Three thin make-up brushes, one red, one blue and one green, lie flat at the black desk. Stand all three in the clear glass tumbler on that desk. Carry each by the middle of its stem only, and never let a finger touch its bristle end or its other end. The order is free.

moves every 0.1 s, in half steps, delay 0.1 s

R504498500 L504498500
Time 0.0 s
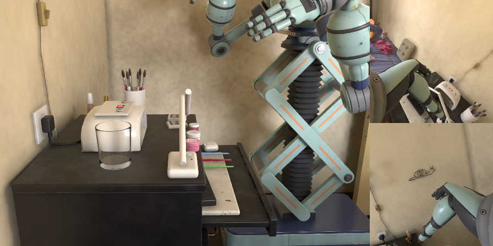C517 R494484607449552432414469540096t515488623i521606624m504606625r487607622e542534677 L544508473425553540548502588096t515512623i521394624m504394625r487393622e627556499

R503502499 L504504500
R503512499e504520504 L503514499e492512494
R502528501e503534504 L503528499e491528491
R503540499e504546504 L503540499e493538492
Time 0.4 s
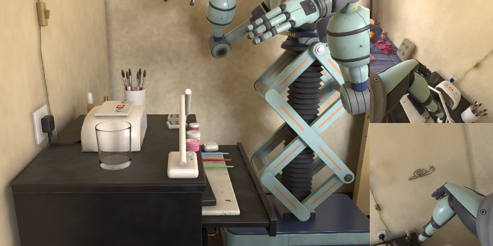C517 R494488607449552432414469540096t515488623i521606624m504606625r487607622e542538678 L544512473425553540548501588096t515512623i521394624m504394625r487393622e628559499

R503546499e508552506 L503548499e496542500
R504546500e508550506 L503546499e496542500
R504540500e504546504 L504538500e492538494
R503534499e502542501 L504536500e491536491
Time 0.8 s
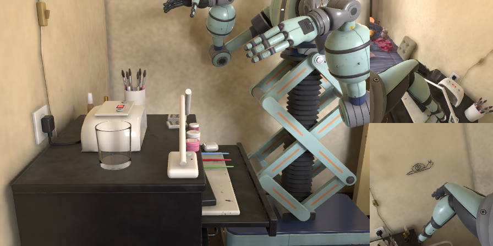C517 R494498607449552432414469541096t515488623i521606624m504606625r487607622e543548678 L544522473425553540548501588096t515512623i521394624m504394625r487393622e628569500

R503536499e504542502 L503538499e492536494
R503536499e504542504 L503536499e492536494
R503536499e504542504 L502536501e493534492
R503534499e501540503 L502534501e494534490
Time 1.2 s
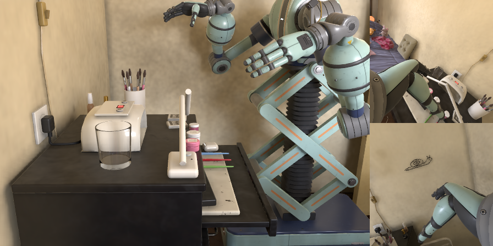C517 R494507607449552432414469540096t515488623i521606624m504606625r487607622e543557678 L544531473425553540548501588096t515512623i521394624m504394625r487393622e628578500

R503536499e501542503 L504536500e493536492
R503530499e499538502 L504532500e491534487
R504518502e496528500 L503520499e489524481
hold
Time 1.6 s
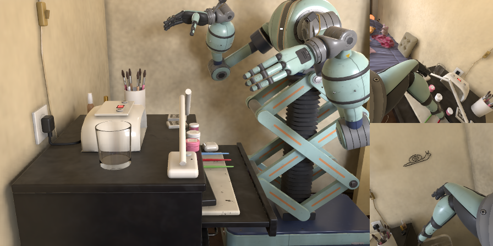C517 R494514607449552432414469540096t515488623i521606624m504606625r487607622e542564678 L544538474425553540548501588096t515512623i521394624m504394625r487393622e627585499

R503498499
hold
hold
hold
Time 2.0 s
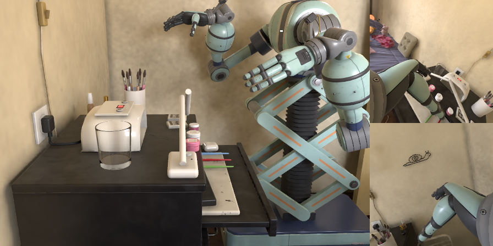C517 R494514607449552432414469540096t515488623i521606624m504606625r487607622e542564677 L544538473425553540548502588096t515512623i521394624m504394625r487393622e627585498

hold
Li499500500m500510500r500504501
Li497500500m500534493r500524499
Li495500500m501554471r501557481
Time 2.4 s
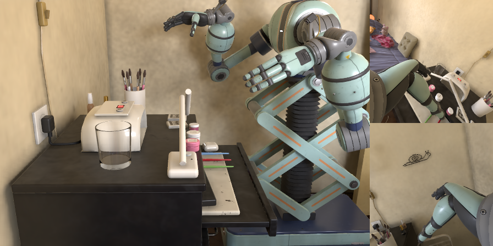C517 R494514607449552432414469540096t515488623i521606624m504606625r487607622e542564677 L544538473425553540548501588095t515512623i520394624m504409624r487402623e627585498

Li495500500m502547457r502558455
Lm501525463r503536451
hold
Lm501502493r501501489
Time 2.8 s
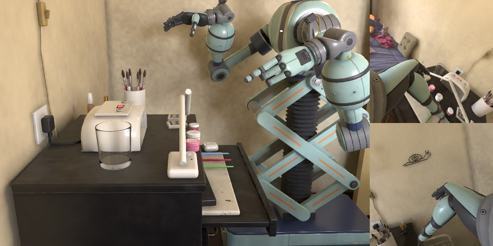C517 R494514607449552432414469540096t515488623i521606624m504606625r487607622e542564677 L544538473425553540548501588072t515512623i515395624m506456580r490460572e627585498

Lm501500495r500500494
Lr500499496
hold
hold
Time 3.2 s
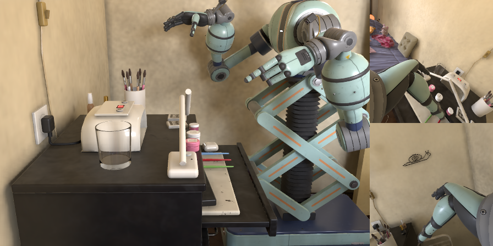C517 R494514607449552432414469540096t515488623i521606624m504606625r487607622e542564677 L544538473425553540548501588072t515512623i515395624m507456575r490460566e627585499

hold
hold
hold
L502502501497502501500t500499501i500507502
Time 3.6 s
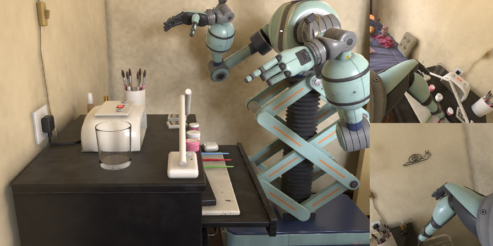C517 R494514607449552432414469540096t515488623i521606624m504606625r487607622e542564677 L544538473425553540548501588072t515512623i515395624m507456575r490460566e627585499

L502504501492506503500t500496502i500510502
L502508501485512504500t500492501i500512501
L501512503480516504500t500490501i500511497
L497518505474522507500t500490500i500510491
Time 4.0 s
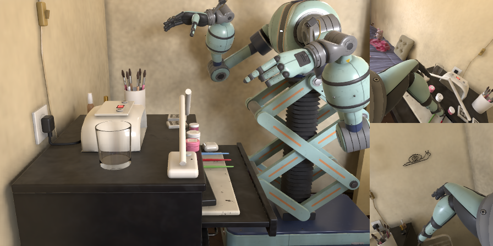C517 R494514607449552432414469540096t515488623i521606624m504606625r487607622e542564677 L544540474427556540555512583056t515504624i515409625m507456575r490460566e629587501

L497522505469528509500t500491498i500510487
L496524507462532508500t500491493i501509486
L495528506460532509500t500489486i501509491
L495528506459534511500t500490485i501509496
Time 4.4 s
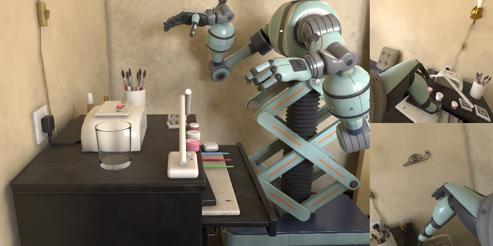C517 R494514607449552432414469540096t515488623i521606624m504606625r487607622e542564677 L542546476433562541570536561036t516490617i516423609m507456575r490460566e631589506

L496528509457536510500t500491489i501509499
L496528509457536510500t501491495i501505500
L496528509457534510500t501490498i500504500
L496528509457534510500t500498499i500503499m500500499e482500491
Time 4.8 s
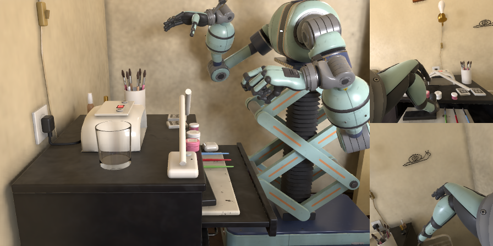C517 R494514607449552432414469540096t515488623i521606624m504606625r487607622e542564677 L541553477438569537578557525019t516478607i517432608m507456575r490460566e631589507

L496528509458534508500t500495498i501509496m500500497r500500498e479498487
L496528509457534510500t500502500i500501500m499500500r499500500
L496528509457536510500t501499500i500498501m500500501r500500501
L496528509458536508500i500498501r500500501
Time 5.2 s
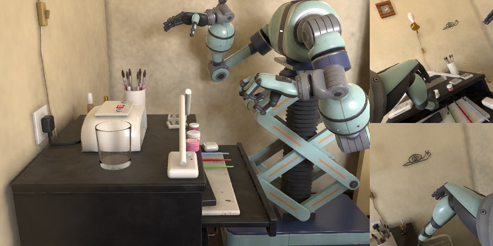C517 R494514607449552432414469540096t515488623i521606624m504606625r487607622e542564677 L540559479441576529575564484016t517477606i518435607m506456574r490460566e629589505

L496528509457534510500t501492498i501506497m500500498r500500498
L496528509459534511500t500500501i500499501m500501500r500500499
L496530509460536509500t500500501i500498501m500500501
L496530509457536510500t500501501i499496502r500500501
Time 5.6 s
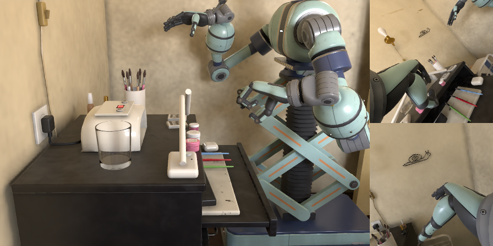C517 R494514607449552432414469540096t515488623i521606624m504606625r487607622e542564677 L538566481442579520560558445013t517474606i518435607m506457574r490460565e628587501

L496528512457534510500
L497528510458534508500
L497528510457534510500
L497530510457534510500
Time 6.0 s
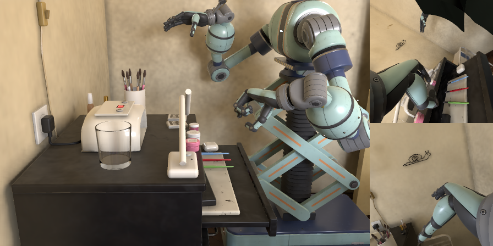C517 R494514607449552432414469540096t515488623i521606624m504606625r487607622e542564677 L537573483439579510537539416013t517473606i517433608m506456575r490460566e627585498

L496530509458534508500
L496526509462532508500
L498522508467530508500
L499518506471524508500
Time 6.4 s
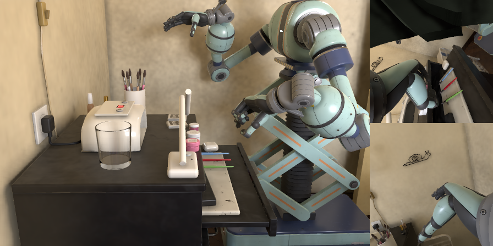C517 R494514607449552432414469540096t515488623i521606624m504606625r487607622e542564677 L536579484436576502512513402013t517473606i517433608m506456575r490460566e627583495

L499516506477518506500
L500510504485512504500
L501506503490508502500
hold
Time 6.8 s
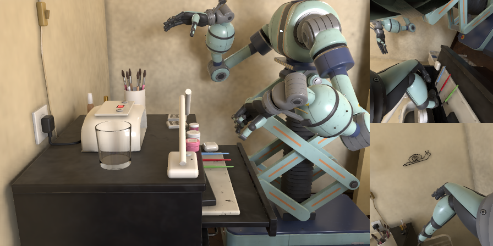C517 R494514607449552432414469540096t515488623i521606624m504606625r487607622e542564677 L535582485433574499501500400013t517473606i517433608m506456575r490460566e628582494

hold
L503498499
hold
hold
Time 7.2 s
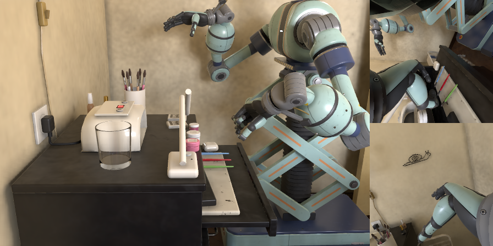C517 R494514607449552432414469540096t515488623i521606624m504606625r487607622e542564677 L535582485433574499501500400013t517473606i517433608m506456575r490460566e628582494

hold
hold
L504496500
hold
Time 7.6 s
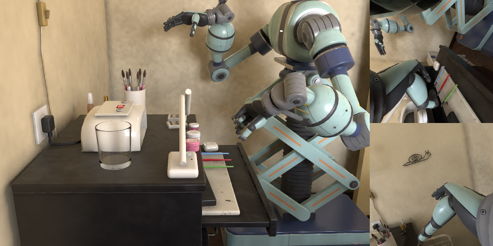C517 R494514607449552432414469540096t515488623i521606624m504606625r487607622e542564677 L535582485433574499501500400013t517473606i517433608m506456575r490460566e628582494

hold
L502500501
hold
L500502500499502497500
